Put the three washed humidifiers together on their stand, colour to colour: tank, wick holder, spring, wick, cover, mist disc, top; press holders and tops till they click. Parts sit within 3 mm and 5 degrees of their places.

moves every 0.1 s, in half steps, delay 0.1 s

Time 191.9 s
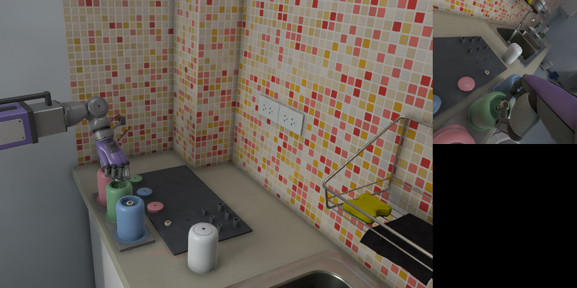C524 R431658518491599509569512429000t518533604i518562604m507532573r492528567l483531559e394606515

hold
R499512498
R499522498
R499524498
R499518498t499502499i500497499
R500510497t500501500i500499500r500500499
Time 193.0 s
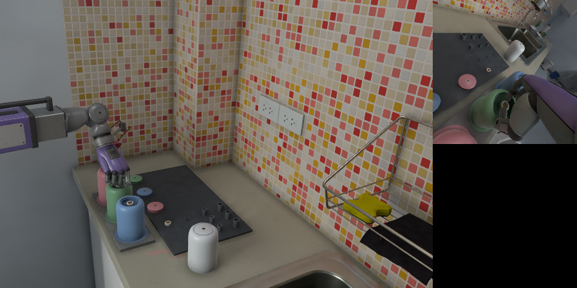C524 R431663518491599509569512429001t518531604i518564604m507532573r492528567l483531559e394610515

Rm500502507r500501505l499501504
Ri500502501m500501505r500501506l499500508
Rr499502506l500500505
Rm500501503r499502506l500501506
Rm499503508r500501503l500500504
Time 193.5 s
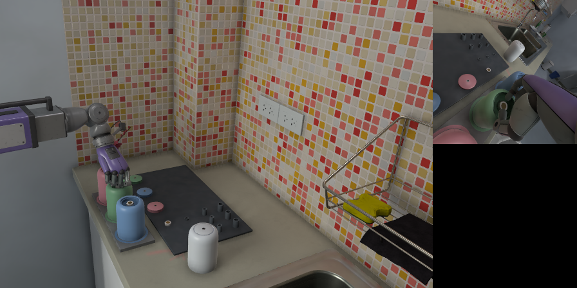C524 R431663518491599509569512429006t518529604i518566605m507533579r492530574l482531565e394610515

Rr500501503l500500504
Rm499501504l500501502
R500486497m500501502l500501502
R503462498
R524454492t499497500i499503500
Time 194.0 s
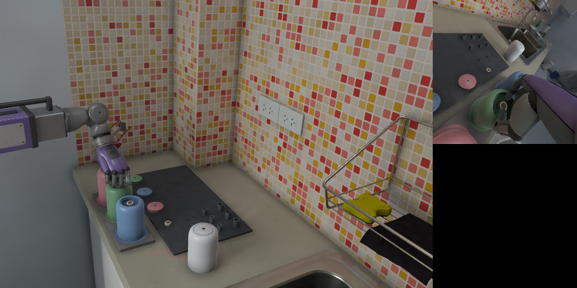C524 R431662518491599509569512429007t518529604i518566605m506536586r491531578l482532570e394607515

R558470484t499496500i499504500
R585496477
R603514474
R604526473
R604536473
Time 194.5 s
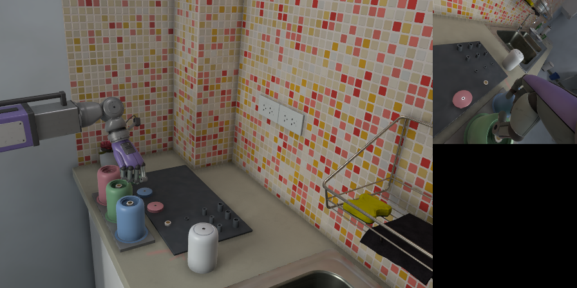C524 R449658514491599509569513429013t517525604i517570605m506536587r491531578l482532570e413606512

R593546474500502497500
R578560477
R558574484
R537584490
R518580494
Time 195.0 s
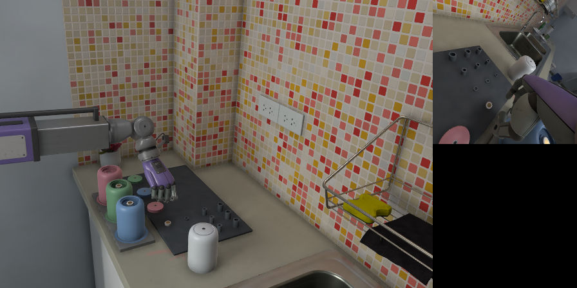C524 R469673509491599509569512428014t517525604i517570605m506536587r491531578l482532570e429620510

R508568497
R502548499
R499522498
hold
hold
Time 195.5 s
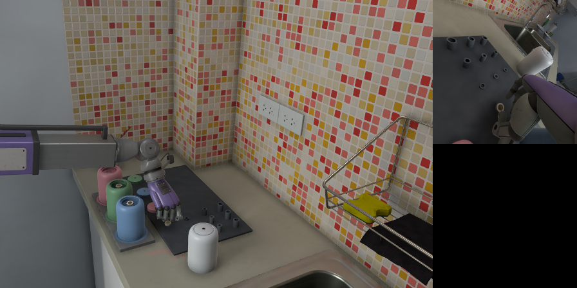C524 R470686508492599509569512428014t517525604i517570605m506536587r491531578l482532570e430629510

hold
R499510498
R499522498
R499528498
R499526498
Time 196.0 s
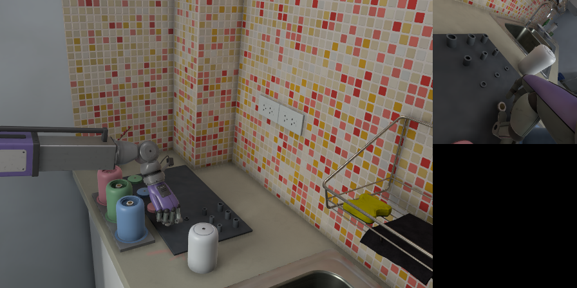C524 R470689508492599509569512428014t517525604i517570605m506536587r491531578l482532570e430632509

hold
hold
R498504501
Rt500504500i500498501
Rt500505500i500496501
hold
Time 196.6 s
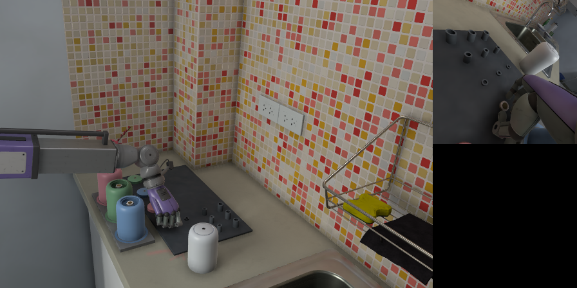C524 R470691508492599508569511428010t517527604i517569605m506536587r491531578l482532570e430633509

R498504501t500503499
Ri501496500
R497504502501498502500t501502500i501496500
R497504502t501502500i501496500
Rt500502500i500496500
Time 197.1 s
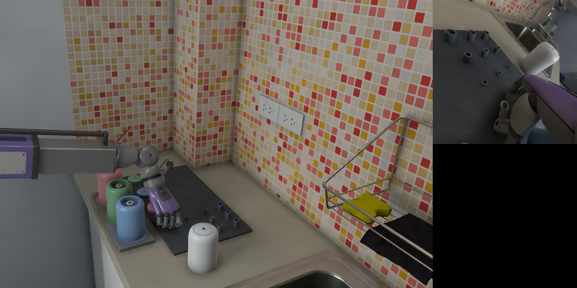C524 R470691507492599509569512429004t518531604i518565604m506536587r491531578l482532570e430634509

Rt500503500i500496500
Rt500501500i500498500
Rt500500499m500499499r500500498
Rt500502498i500497498m500498496r500499496l501499497
Ri500497499l501499496
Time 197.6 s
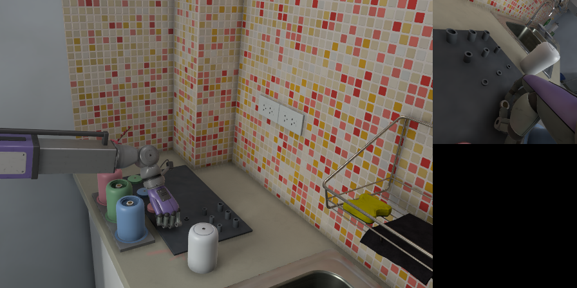C524 R470691508492599509569512429002t517532603i518563604m506536585r491531577l482532569e430634509

Rt501504499i501496499m500498496r500499496
Rm500498496r500499496l501499496
Rm500498496r500499496l501500496
Rt500503499m500499496r500499496l501500496
R500498500m500499496r500499496l501500497
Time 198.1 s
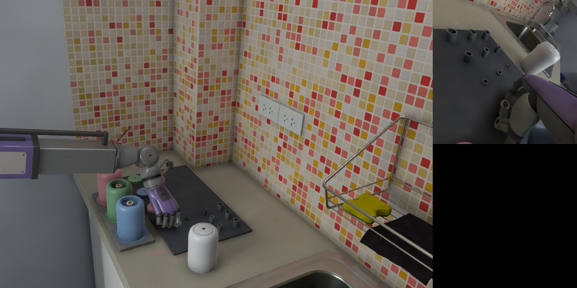C524 R470691508492599509569512429000t518533604i519563604m506533579r492529572l483531562e430634509

R500476500m500499496r500499496l501500497
R498450501m500499496r500499496
R494428502500494500500
R489422506500488500500
R481420511500484500500m500501498r500500497
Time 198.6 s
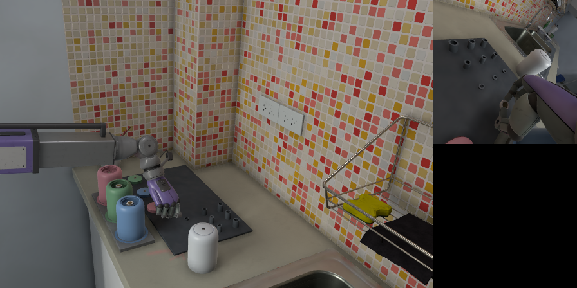C524 R469679508491599509572512432000t518533604i519563604m507532574r492528568l484531559e429623509

R469424518500482500500
R447430532500480500500
R426434547500476500500
R413444557500470500500
R407456559500466500500
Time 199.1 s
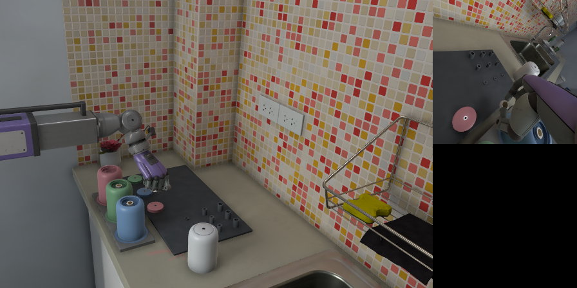C524 R455662518490599506584512447000t518533604i519562604m507533572r492528567l484531559e413609513

R405464560501462502500
R403466561501460502500
R408464560501458502500
R408466560501458502500
R406476562501462502500
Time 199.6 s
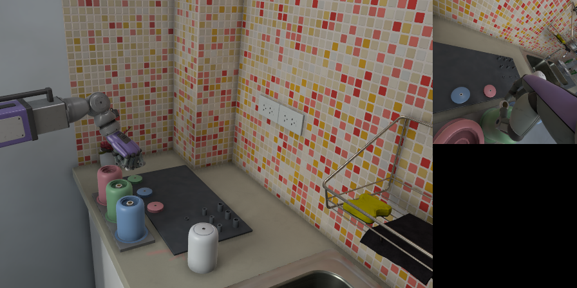C524 R431653533489599502597512479000t518533604i519562604m507533572r492528567l484531559e390602518

R412494555501468502500
R437522539501474502500
R467542519501482502500
R490536507501490502500
hold
